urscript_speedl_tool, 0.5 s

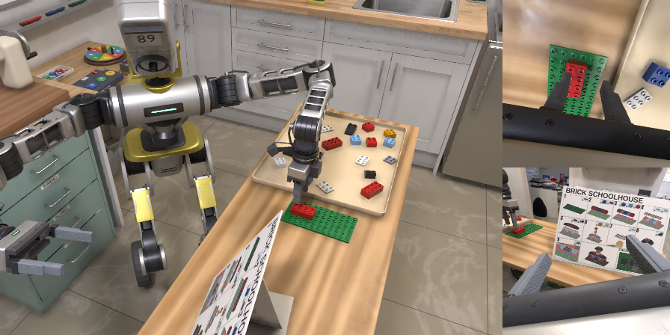R -331 606 519, 99 7 -10, -7 -33 -94, 110. L 142 758 862, 1 100 0, 45 0 89, 44. Base. Camera 818, 0 61 79, 100 -1 0

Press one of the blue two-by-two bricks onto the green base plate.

speedl(in_tool([0.000, 0.000, 0.000, 0.00, 0.00, 0.00]), a=5) # right
rq_move(0) # right
speedl(in_tool([0.048, 0.204, -0.013, 0.00, 0.01, 0.17]), a=5) # left
rq_move(154) # left
set_base([0.000, 0.000, 0.000])
